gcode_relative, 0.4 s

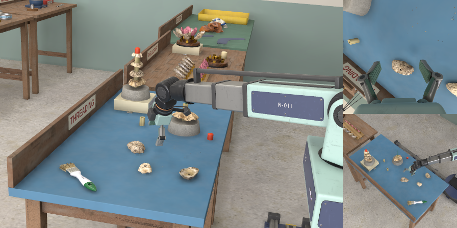R 647 -446 63, 25 -37 -90, -47 77 -44, 91. Base. Camera 299 1162 730, 17 -93 -33, -98 -20 7

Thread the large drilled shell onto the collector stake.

G91 G1 X25.0 Y24.4 Z-11.7 A-6.5 B15.4 C31.3 S90.9
